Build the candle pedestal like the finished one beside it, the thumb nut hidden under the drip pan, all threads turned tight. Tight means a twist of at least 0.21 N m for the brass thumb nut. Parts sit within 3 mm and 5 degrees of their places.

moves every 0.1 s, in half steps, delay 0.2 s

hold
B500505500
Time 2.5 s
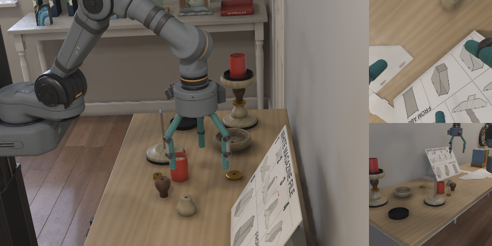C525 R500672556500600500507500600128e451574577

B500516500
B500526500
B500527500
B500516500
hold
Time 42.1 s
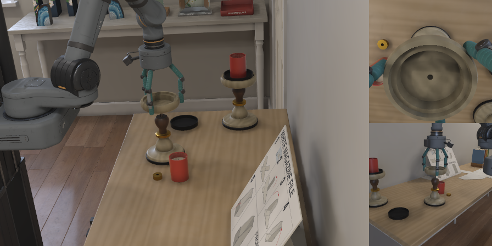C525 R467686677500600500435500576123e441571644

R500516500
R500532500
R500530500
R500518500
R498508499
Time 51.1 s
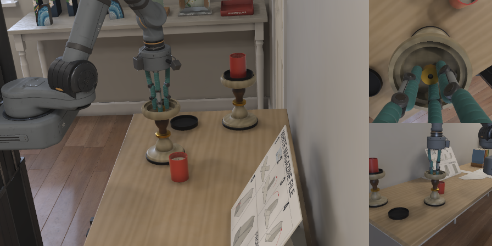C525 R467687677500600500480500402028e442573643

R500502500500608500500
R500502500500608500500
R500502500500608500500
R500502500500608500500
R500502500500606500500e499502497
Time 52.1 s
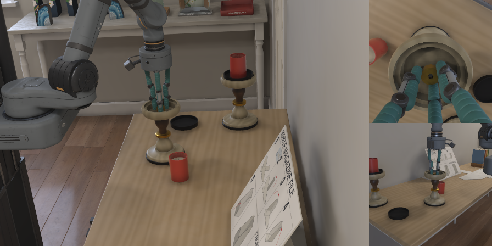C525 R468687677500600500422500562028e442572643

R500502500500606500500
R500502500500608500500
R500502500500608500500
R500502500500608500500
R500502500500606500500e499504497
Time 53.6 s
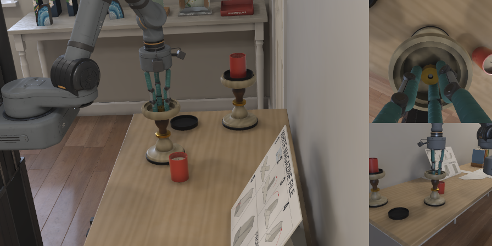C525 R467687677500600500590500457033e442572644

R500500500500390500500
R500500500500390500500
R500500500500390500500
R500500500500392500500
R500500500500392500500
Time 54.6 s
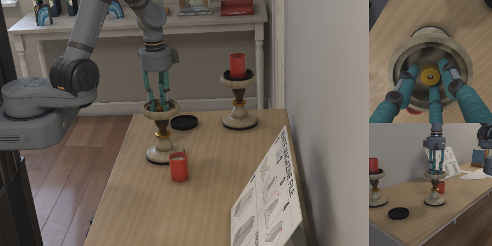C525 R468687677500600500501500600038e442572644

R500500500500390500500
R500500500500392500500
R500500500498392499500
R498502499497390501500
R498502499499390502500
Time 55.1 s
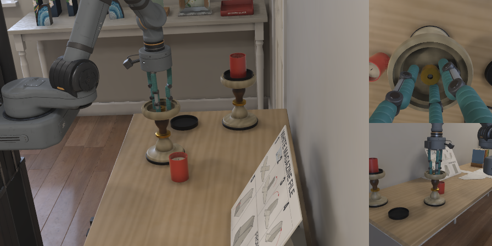C525 R468687677500600501415500552038e442572643

R500500500500392500500
R500500500500392500500
R500500500500390500500
R502500501500390500500
R500500500500390500500
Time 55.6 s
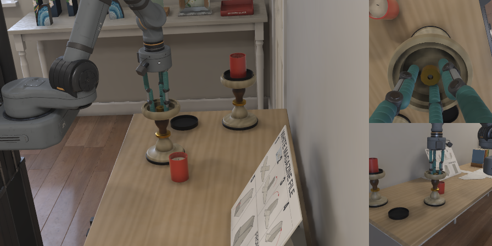C525 R467687677500600500412500453038e442573643

R500500500498392499500
R500500500498392499500
R500500500500406500482
R500500500500482500500
R500500500500566500500
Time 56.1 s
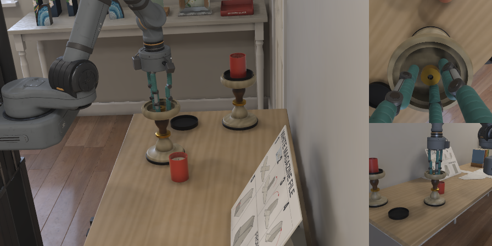C525 R467687677500600500494500400038e442573643

R500500500500604500500e499502497
R500500500500610500500
R500500500500608500500
R500500500500610500500
R500500500500610500500
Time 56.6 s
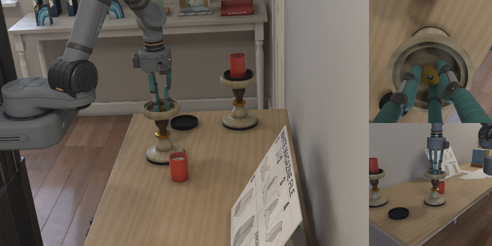C525 R467688677500600500434500425029e442573643

R500500500500608500500
R500500500501608498500
R500500500501610498500
R500500500500610500500
R500500500501610498500
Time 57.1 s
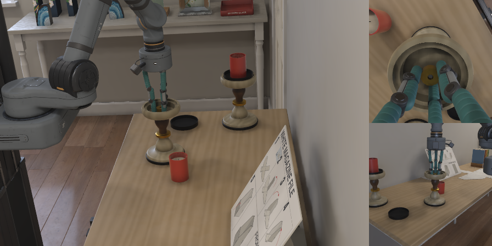C525 R468688677500600500404500529029e442573644

R500500500501610498500
R500500500501608498500e497504493
R500500500501608498500
R500500500501610498500
R500500500501610498500
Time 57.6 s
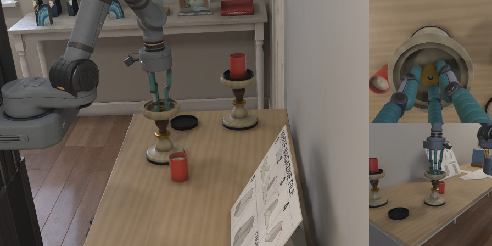C525 R467688677500600499466500594029e442573643

R500500500501610498500
R500500500501608498500
R500500500501608498500
R500500500501610498500
R500500500501610498500
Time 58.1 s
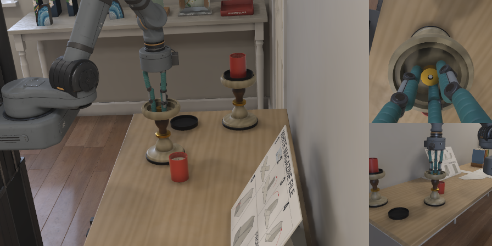C525 R467688677499600500564500577029e442573644

R500500500500610500500
R500500500500608500500
R500500500500608500500
R500500500500602500500
R500500500498564499500
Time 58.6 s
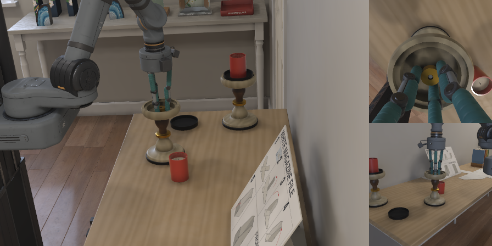C525 R468688677500600500599500484029e442572644

R500500500500522500500
R500500500500504500500
hold
hold
R500500500500454500510
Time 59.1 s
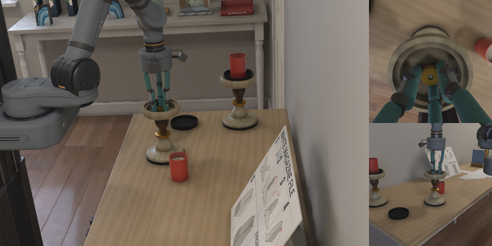C525 R468688677500600500585500448029e442572645

R500500500500408500500
R500500500500392500500
R500500500500390500500
R500500500500390500500
R500500500500392500500
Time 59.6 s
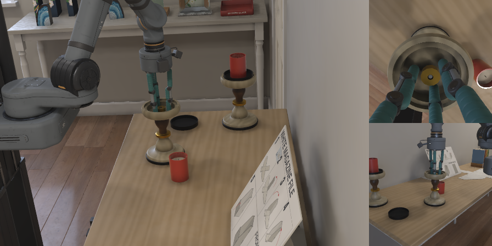C525 R467688677500600500599500510039e442572644

R500500500500392500500
R500500500500390500500
R500500500500392500500
R500500500500392500500
R500500500500390500500
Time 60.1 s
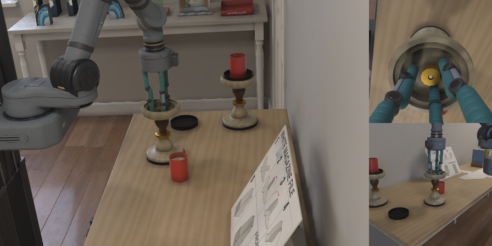C525 R467688677500600500542500591039e442572644

R500500500500390500500
R500500500500392500500
R500500500500392500500
R500500500499392502500
R500500500499392502500
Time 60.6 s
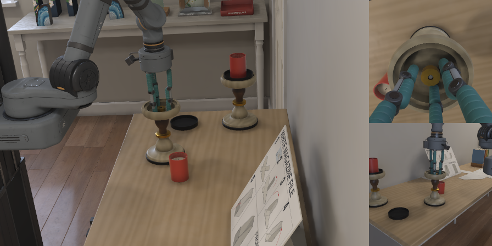C525 R467688677500600500443500582039e442572644

R500500500500392500500
R500500500500390500500
R500500500498390499500
R500500500498392499500
R500500500500392500500
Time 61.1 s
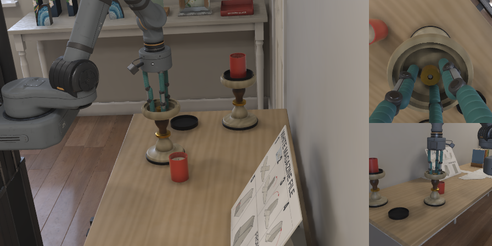C525 R467688677500600500400500493039e442573644

R501500498499392502500
R501500498499390502500
R500500500500390500500
R500498500500392500500
R500498500500408500481
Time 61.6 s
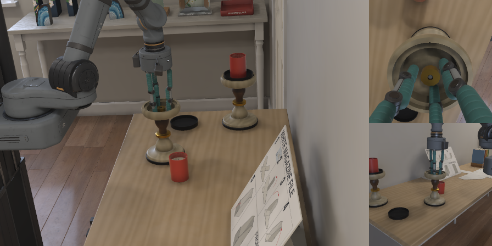C525 R468688677500600500456500410039e442573643

R502500501500482500500
R502502501500564500500
R500500500500602500500e499504494
R500500500501610498500
R500500500501610498500
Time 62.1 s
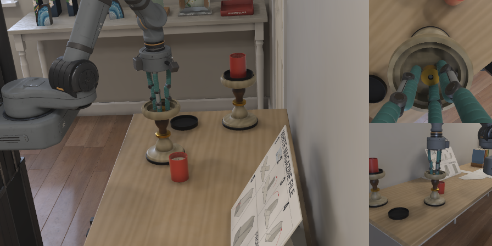C525 R468688677499600500470500405029e442573643

R500500500500610500500
R500500500500610500500
R500500500500610500500
R500500500500608500500
R500500500500608500500
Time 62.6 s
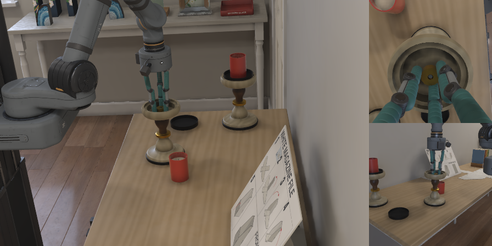C525 R467688677500600500402500479028e442573643

R500500500500610500500
R500500500500610500500
R500500500500608500500
R500500500500610500500
R500500500501610498500
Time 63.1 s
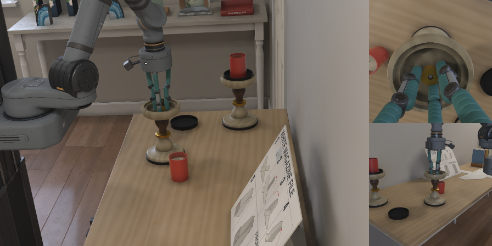C525 R467688677500600500432500573028e442573644

R500500500501608498500
R500500500501610498500
R500500500501610498500
R500500500500608500500e499502497
R500500500500608500500
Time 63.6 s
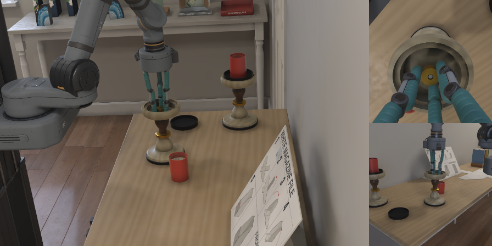C525 R468688677500600500529500596028e442572644

R500500500501610498500
R500500500501610498500
R500500500500608500500
R500500500500608500500
R500500500500610500500
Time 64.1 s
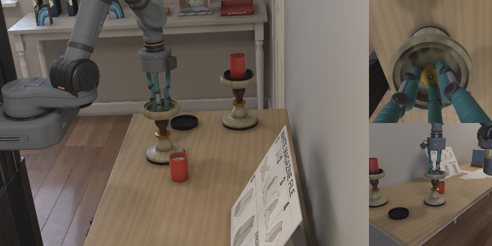C525 R468688677500600500597500524028e442572644

R500500500500602500500
R500500500500562500500
R500500500500522500500
hold
hold
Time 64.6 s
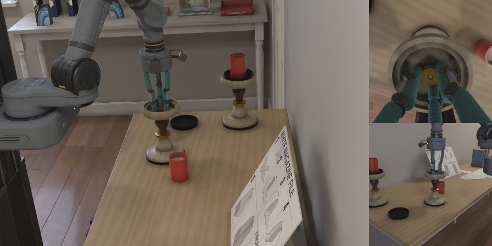C525 R468688677500600500585500447028e442572645

R500500500500454500510
R500500500500408500500
R500500500500392500500
R500500500500390500500
R500500500500390500500
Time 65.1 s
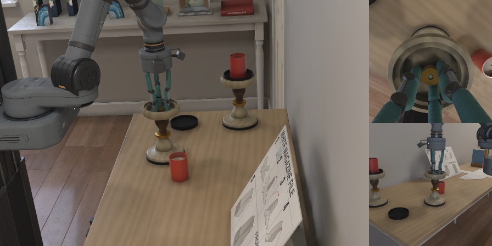C525 R468688677500600500599500488036e442572645

R500500500500390500500
R500500500500392500500
R500500500500392500500
R500498500500390500500
R500498500500390500500
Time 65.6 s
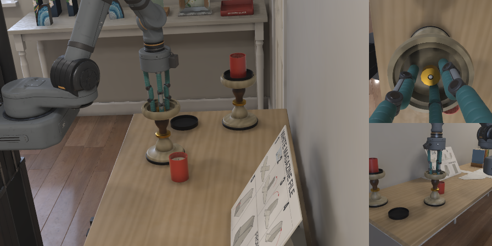C525 R467688677500600500552500586038e442572644

R500500500500392500500
R500500500500392500500
R500500500500392500500
R500500500500390500500
R500500500499390502500
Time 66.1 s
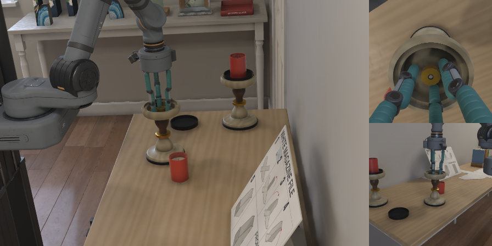C525 R467688677500600500462500592038e442572644

R500500500497390501500
R500500500498390499500
R500500500500392500500
R501500498500392500500
R500500500500390500500
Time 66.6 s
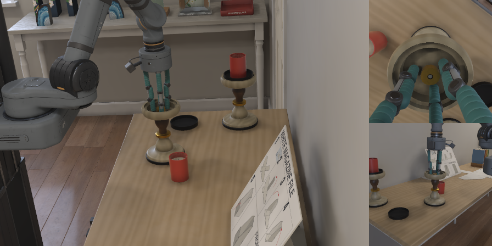C525 R467688677500600500401500514038e442573644

R500500500499390502500
R500500500499392502500
R500500500500392500500
R500500500500392500500
R500500500498390499500
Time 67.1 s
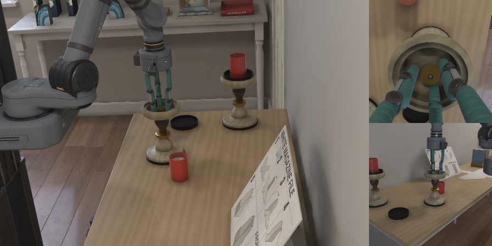C525 R467688677499600500438500422038e442573643

R502500501500406500482
R500500500500482500500
R501500498500566500500e499502494
R500500500501604498500
R500500500501610498500
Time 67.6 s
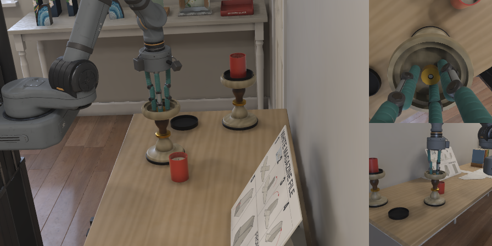C525 R467688677500600500489500401029e442573643

R500500500500608500500
R500500500500610500500
R500500500500610500500
R500500500502610501500
R500500500502610501500
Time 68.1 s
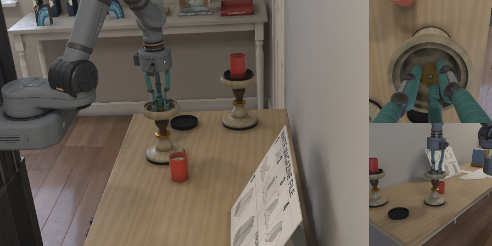C525 R467688677500600500409500459028e442573643

R500500500500610500500
R500500500500608500500
R500500500501608498500
R500500500501610498500e497502493
R500500500501610498500
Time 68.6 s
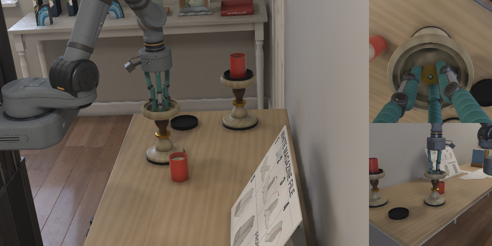C525 R467688677500600500418500557028e442573644

R500500500501608498500
R500500500501608498500
R500500500501610498500
R500500500501610498500
R500500500501608498500
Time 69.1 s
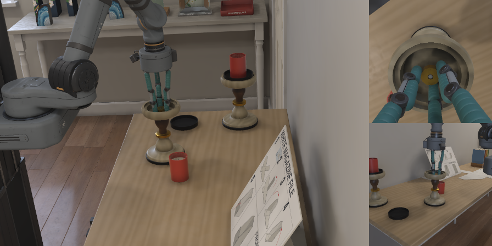C525 R467688677500600500508500600028e442573644

R500500500501608498500
R500500500500610500500
R500500500500610500500
R500500500500610500500
R500500500500610500500
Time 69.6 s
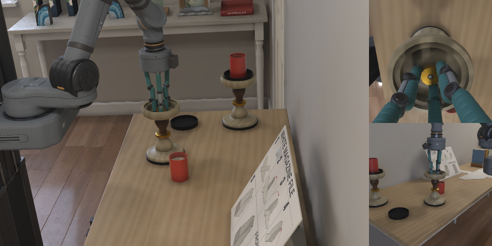C525 R468688677500600500590500544028e442572644

R500500500500608500500
R500500500500600500500
R500500500500564500500
hold
hold
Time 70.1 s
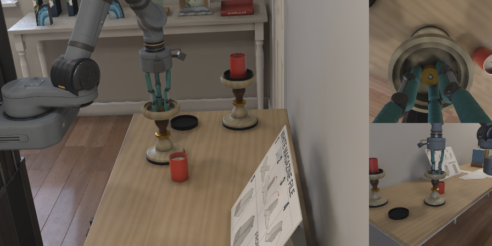C525 R468688677500600500587500451028e442572645

hold
R500500500500454500510
R500500500500408500500
R500500500500392500500
R500500500500390500500
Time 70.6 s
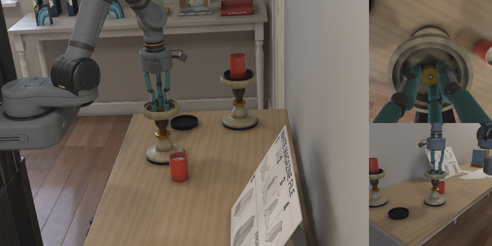C525 R468688677500600500595500469030e442572645

R500500500500390500500
R500500500500392500500
R500498500500392500500
R500498500500390500500
R500500500500390500500
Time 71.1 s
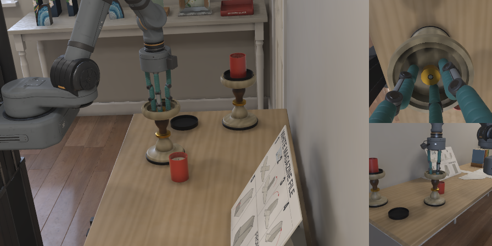C525 R467688677500600500575500566038e442572644

R500500500500392500500
R500500500500392500500
R500500500500392500500
R500500500499390502500
R500500500499390502500e500508493
